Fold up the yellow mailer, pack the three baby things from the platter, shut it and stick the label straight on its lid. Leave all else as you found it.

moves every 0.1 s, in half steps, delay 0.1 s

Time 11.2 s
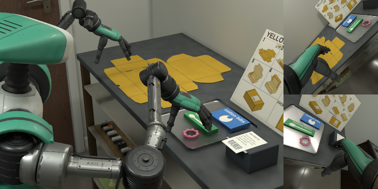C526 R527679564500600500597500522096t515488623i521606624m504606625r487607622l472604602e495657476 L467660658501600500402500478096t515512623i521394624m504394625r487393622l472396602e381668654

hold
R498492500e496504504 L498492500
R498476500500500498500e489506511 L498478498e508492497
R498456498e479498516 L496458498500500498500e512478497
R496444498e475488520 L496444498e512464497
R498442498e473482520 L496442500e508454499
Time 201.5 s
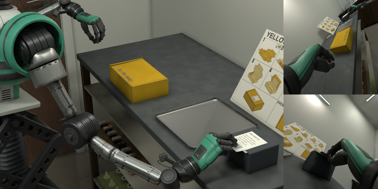C526 R559689550587528542525404512000t515540624i524551626m506552624r490540559l479539553e445682567 L442675747530594483419534548004t515463624i521444626m504444625r488443622l473441609e336660740

R498498498 L502500498
R494492496 L510500493500502500500
R490484495r500501499l500501499 L517498487502506502500
R485474493500500498500 L523498484502508502500
R485466493502500496500 L523498484502506502500
R483458493m500494497r499501499l500501499 L525500482502506502500
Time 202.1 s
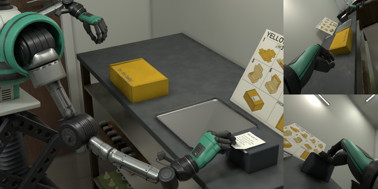C526 R557686549587527541525404512000t515541624i524551626m506552625r490541557l478541552e443683567 L445675745528594483421533551004t515463624i521444626m504444625r488443622l473441609e340660741

R481450493502500496500e477508492 L525498482502508502500
R477436492504500494500 L525498484502508502500
R476430504 L523498484502506502500
R477434546499506508500 L523500482502506502500
R479448590494512521500 L525498484502508502500
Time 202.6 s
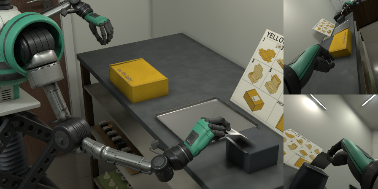C526 R552672548588524542521403510000t515541624i524550626m507552625r490542556l478542551e437686566 L451675741525595483423531556004t515463624i521444626m504444625r488443622l473441609e347660741

R481460620490516527500e411518497 L525500484502508502500
R485470621490516527500e421498460 L523498486502506502500
R489478599494514521500 L517498487502504500500
R492484575497510514500 L513498489502504500500
R493484563497506512500e493496492 L511498491
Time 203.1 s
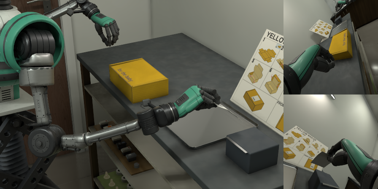C526 R548664573585545528543410513000t515541624i524550626m507552625r490542556l478542551e419687561 L457675737523596483426528561004t515463624i521444626m504444625r488443622l473441609e355660740

R493486565497506512500e510526559 L512500493500504502500
R492486585495508514500e520542607 L515500491500504502500
R488486611493510519500e522534611 L521500486502506502500
R483486624493510519500e517522591 L525500484502506502500
R479488624495510514500e509512566 L525498484502508502500
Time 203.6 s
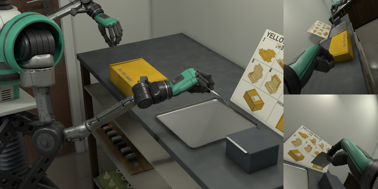C526 R546661593580556521554417513000t515541624i524550626m507552625r490542556l478542551e420692575 L461675734521596483428527564004t515463624i521444626m504444625r488443622l473441609e360659740

R475494624e503506544 L523500482502508502500
R473496626498502502500e500504532 L525496482502508500500
R467500625e500502522 L525500482502506502500
R463502623500498498500e499502516 L525498484502506502500
R453506620502496494500e494502504 L525498484502506502500
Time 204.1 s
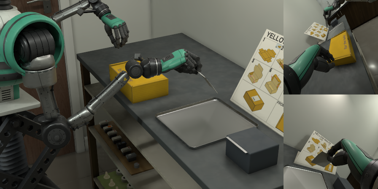C526 R539659625577561516560421512000t515541624i524550626m507552625r490542556l478542551e421694587 L467675730518597483432525569004t515463624i521444626m504444625r488443622l473441609e368657738

R442508615501494490500e492502497 L525498482502508502500
R430510608503492488500e485500487 L523500482502508502500
R421512602505490486500t502512495i497492496r500501499e486498479 L523498482502508502500
R415516595505490482500e492496469 L525498482502506502500
R412520587504490480500e507494461 L525498482502506502500
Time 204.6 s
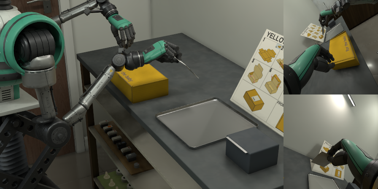C526 R523661655581554521553416513000t515540624i524550625m507552625r490542556l478542551e418694586 L474675726515598483437522574004t515463624i521444626m504444625r488443622l473441609e376655736

R411522577504488480500e509494463 L525500484502506502500
R413524569507488481500e496498478 L525498482504508500500
R414528559507488481500e483500487 L525500482502508502500
R416528550507488481500e485500489 L525498484502506502500
R419530542507488481500 L525498484502506502500
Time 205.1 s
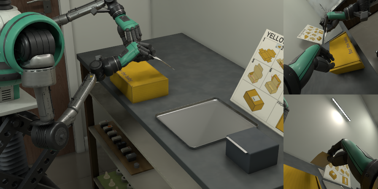C526 R500666674587538531536408512000t515540623i523550625m507552625r490543556l478542551e417694580 L480675721512598485441520578004t515463624i521444626m504444625r488443622l473441609e384651732

R423530538507490481500 L525498482502508500500
R430528533507490483500 L521500484502506502500
R440524529505492486500 L517500487502504502500
R463516517503494492500 L511498491502504500500
R486506507502498496500
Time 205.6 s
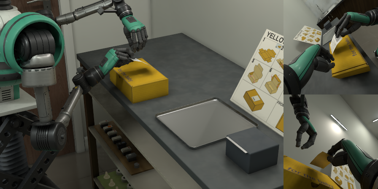C526 R481672684588522541520403509000t515540623i523550625m507552625r490543556l478542551e417693578 L486675718509598485445517582004t515463624i521444626m504444625r488443622l473441609e392647728

R500500500t503512496i498493497 L500500500500500500500
hold
L500500500
hold
hold
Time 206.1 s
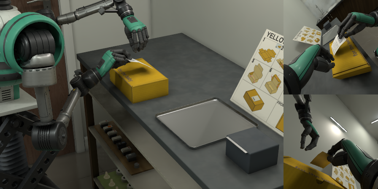C526 R479673685588520542519402509000t515540624i523550625m507552625r490543556l478542551e418693578 L486675717509599486446517582004t515463624i521444626m504444625r488443622l473441609e392647728

L502498500
hold
hold
hold
R508506499504504502500
R514512497508508505500
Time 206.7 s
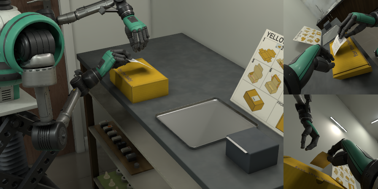C526 R479673685588521542519402509000t515540624i523550625m507552625r490543556l478542551e418693578 L487675717510599486446517582004t515463624i521444626m504444625r488443622l473441609e393647728

R514514497510508505500
R508516497
R504516498502502504500
R500516498498500506500 L500500496
R498514498495500512500 L508504479504502502500
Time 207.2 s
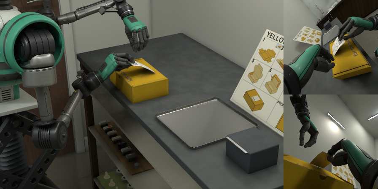C526 R482676684590521539522403502000t515540624i523550625m507552625r490543556l478542551e418694581 L487675717510599486446517582004t515463624i521444626m504444625r488443622l473441609e393647728

R496514498493500515500m498493496e494498494 L517508461510504505500
R496514496493500519500t502512496i499494498e501498492 L524508446513504507500
R496514496493498519500 L526508444513504507500
R496514498492498523500 L526512442513504507500
R498510500490498525500e488500499 L524510444513504507500
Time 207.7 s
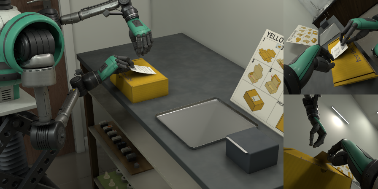C526 R481681684585535538535407507000t515540624i523551625m505551624r490543556l478542551e416693579 L491677708505600493447509585004t515463624i521444626m504444625r488443622l473441609e398645723

R500510500488498527500e504500498 L524510444513504507500
R502508498488498527500e514500499 L524512446513504507500e531472464
R500504498491498519500i498492497m500494497e508500501 L521520454510504505500e526476470
L514526469506502504500e516482479
L507534483e507494489
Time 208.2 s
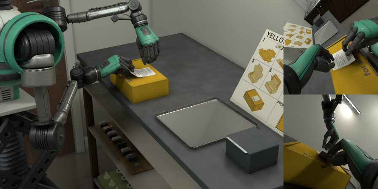C526 R481684684575556536554417516000t515540624i524551626m505551624r490543556l478542551e416694579 L497681695498600503450496587004t515463624i521444626m504444625r488443622l473441609e406639714

L502534496e500500498
L500530500e498504502
L500522500e498502502
hold
L498512502502500500500i500498500
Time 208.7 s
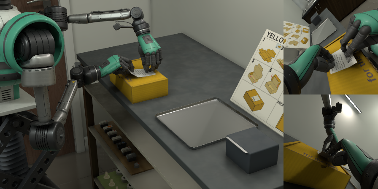C526 R480684684575556536554417517000t515540624i524551626m506551624r490543556l478542551e416693579 L498687693498600504451495587003t515463624i521445625m504445625r488443622l473441609e407638712

hold
L498510504m500498501
Rt501509497i499494498m500496498 Li500497501m500497501
R500496500500500502500t500503499i500498499m500499499
R500492500t500499500i500501500m500501500 Li499497501
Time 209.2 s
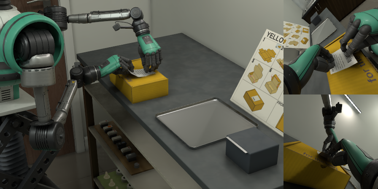C526 R480684684575556536554417517000t515540624i524550626m506551624r490543556l478542551e416693579 L498688693498600505451495587003t515463624i521445625m504445624r488443622l473441609e407638713

R500490500498500504500t500499500m500501500 Li500496502
R500490500t500498500i500502500m500502500 Li500496502m499497502
R498490500t500498500i499503500m500503500
R496490500500500502500t500494500i500508500m500506500r500499501l500499501
R486492495t500490499i500513500m500509500r500499502 Li500495501
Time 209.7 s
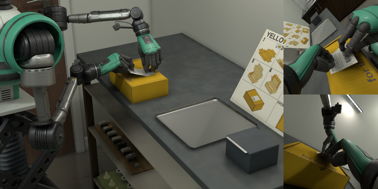C526 R480682684574558535555419517002t515536624i524553625m506554624r490543556l478542551e415694580 L498687693498600504451495587003t515463624i521445625m504444625r488443622l473441609e407638713

R473494488500500500500t501490499i500509500m500508501r500500505l501498505 Lm500497502
R465496483500498496500t501492499i500505500r500499504l501499504 Li500494501
R462496479502492494500r500499507l501499506 Li500494502
R461494467501480486500 Lm500496502
R467492454501466480500r500499503l501499503
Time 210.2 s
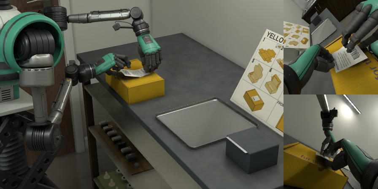C526 R475681680574556537554418518025t515524624i524564625m506564625r490541562l478540556e413693575 L498687693498600504451495587004t515463624i521444625m504444625r488443622l473441609e407638713

R491494438502456480500t500500501r500500502 Li500497501
R527498426507452481500t500501501r500500501l500500501 Lm500498501
R556502418509450487500t500502500e626356366
R568504417507450491500t500503500e633330396
R565502429506458494500t500503500e616338439
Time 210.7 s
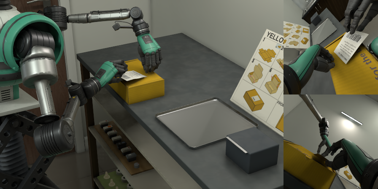C526 R475680665564542564530409530025t515524624i524565625m506564625r490541566l479539559e433671542 L498687693498600504451495587004t515463624i521443626m504443625r488443622l473441609e407638713

R554502446506468494500 Li501497501
R534500469504482498500t500502500
R515500489502494500500
Li500497501
hold
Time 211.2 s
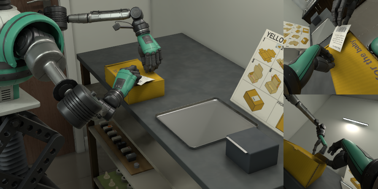C526 R485680654546538580519407533021t515528624i524565625m506564625r490541566l479539560e452644534 L498687693498600504451495587004t515463624i521443625m504444625r488443622l473441609e407638713

Rt499500500
R502500500500500500500 Li500498501
L498510504
L490502501
L478494496e481502536
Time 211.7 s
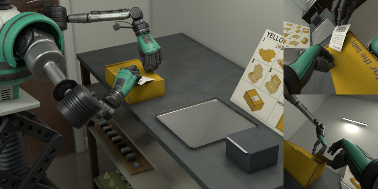C526 R485680654547537580519407532021t515528624i524565625m506564625r490541566l479539560e452644534 L498687693498600504451495587004t515463624i521443626m504443625r488443622l473441609e407638713

R500500502 L469488490500498502500e473500544
L465482487i500500499m500501500
L461486483i500502499m500502499
L458494481
Rt500499500 L469508486
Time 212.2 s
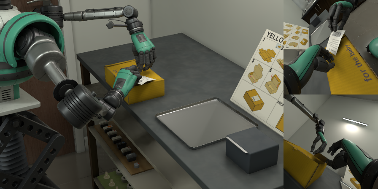C526 R485680654547537580519407532021t515528624i524565625m506564625r490541566l479539560e452644534 L491684690498600505450495586005t515463624i521443626m504443626r488443622l473441609e401639722

L483518493
L494524496
L500520498
hold
Rt501500501
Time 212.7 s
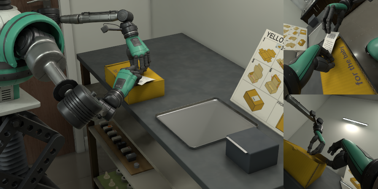C526 R485680654547537580519407532022t515527624i524565625m506564625r490541566l479539560e452644534 L486688688498600504450495586003t515463624i521445625m504444625r488443622l473441609e397642725

L498494502
L494480500i500498501
L483472493
Rt500501499 L471474486
L463488483
